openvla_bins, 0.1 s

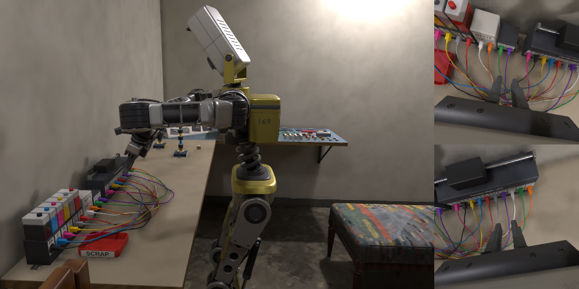R -334 24 1460, -43 87 25, 5 -26 96, 21. L -348 95 1192, -43 86 26, 5 -26 96, 21. Base. Camera 579, 1 -97 -26

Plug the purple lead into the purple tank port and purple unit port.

128 128 128 128 128 128 48 128 128 128 128 128 128 48 128 128 128
